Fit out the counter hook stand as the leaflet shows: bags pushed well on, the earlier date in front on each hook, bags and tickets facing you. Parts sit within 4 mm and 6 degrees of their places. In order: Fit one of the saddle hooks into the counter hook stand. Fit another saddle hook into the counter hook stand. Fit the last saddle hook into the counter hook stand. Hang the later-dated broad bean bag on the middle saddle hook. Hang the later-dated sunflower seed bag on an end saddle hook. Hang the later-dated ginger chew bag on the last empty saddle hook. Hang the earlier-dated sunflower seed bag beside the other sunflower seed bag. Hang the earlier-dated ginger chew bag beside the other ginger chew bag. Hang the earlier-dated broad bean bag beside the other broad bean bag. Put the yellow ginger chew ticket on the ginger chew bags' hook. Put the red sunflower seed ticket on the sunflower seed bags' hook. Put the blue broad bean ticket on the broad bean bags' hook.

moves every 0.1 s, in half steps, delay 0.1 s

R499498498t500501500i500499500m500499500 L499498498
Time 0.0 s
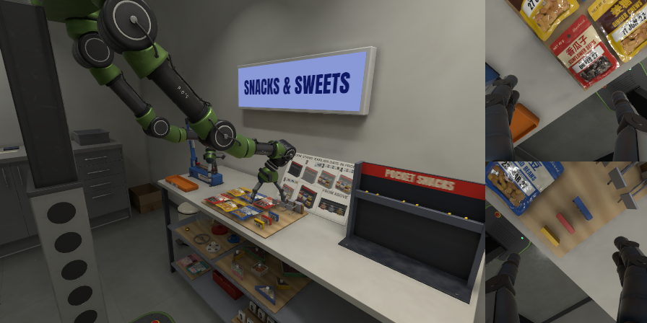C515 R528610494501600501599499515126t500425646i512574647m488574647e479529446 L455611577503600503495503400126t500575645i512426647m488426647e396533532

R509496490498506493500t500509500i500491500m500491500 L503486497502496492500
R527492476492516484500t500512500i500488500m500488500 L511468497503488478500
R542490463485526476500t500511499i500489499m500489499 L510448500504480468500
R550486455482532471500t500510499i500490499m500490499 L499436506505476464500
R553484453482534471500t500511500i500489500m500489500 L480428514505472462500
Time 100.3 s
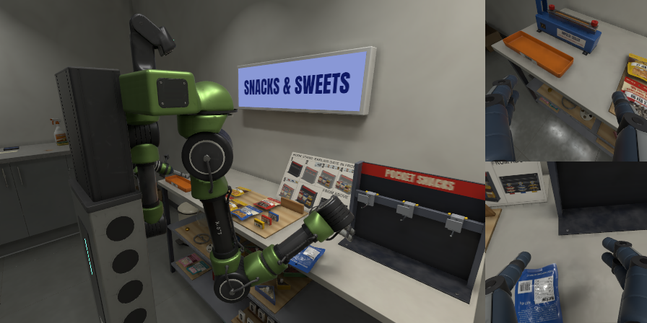C515 R581614440553567552570499429105t500438646i512560647m488561647e493625392 L404606566523557579596500472126t500575645i512426647m488426647e407626467

hold
R486502509497498503500
hold
hold
hold
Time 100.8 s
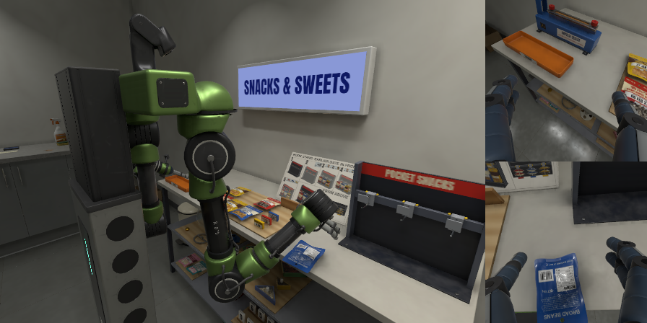C515 R572616446549573548571500429111t500435645i512563647m488564647e489626393 L404606566523557579596500472126t500575645i512426647m488426647e407626467

hold
hold
R498498500
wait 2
R498500500
L499496498
Re492494498 L499492498e500492500
L499486498e500486500
Re486482497 L498482500e500480500
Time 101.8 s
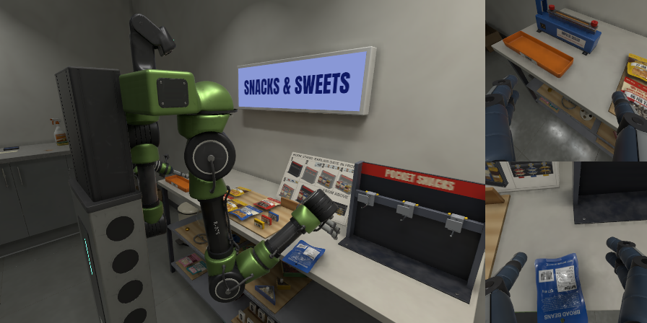C515 R572616446548573548571500429111t500435645i512563647m488564647e489625393 L404606566523557579596500472126t500575645i512426647m488426647e407626467

Re484478496 L498478500e500476500
Re481474495 L498472500e500472500
Re479470495 L499466498e500468500
R499500498e477464494 L499462498e500464500
Re477460494 L499460498e500460498
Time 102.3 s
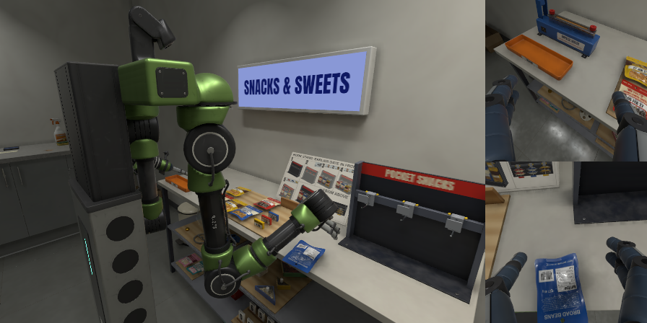C515 R572616446548573548571500429111t500435645i512563647m488564647e486621392 L404601566523558579596500472126t500575645i512426647m488426647e407621467

Re474456496 L499456498e500456498
Re474452496 L499452498e500452498
Re474448496 L499448498e500448500
Re474446496 L498446500e500446500
Re476444496 L498444500e500446500
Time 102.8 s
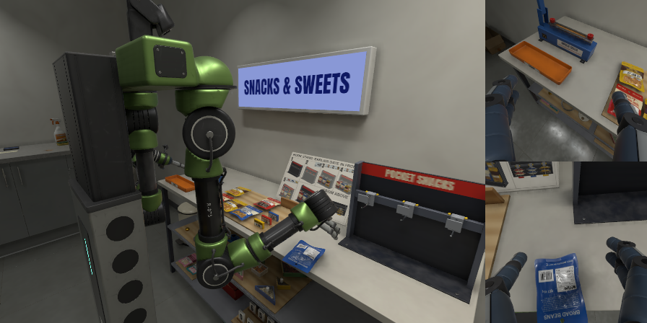C515 R572617446548573548571500429111t500435645i512563647m488564647e481612391 L404592566523558579596500472126t500575645i512426647m488426647e407612467

Re479444495 L498442500e500444502
Re479444495 L499440498e500444502
Re481444495 L499440498e500444502
Re483444496 L499438498e500444502
Re484444496 L499438498e499444504
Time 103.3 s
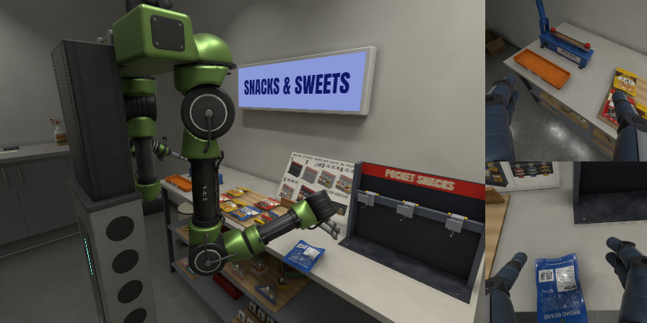C515 R572617446548573548571500429111t500435645i512563647m488564647e477600391 L404580566523558579596500472126t500575645i512426647m488426647e407600467

Re486444497 L500438498e497444503
Re488444497 L500440500e499446504
Re490444498 L498442500e500446502
Re492444498 L498442500e500446502
Re492444498 L499444498e500446500
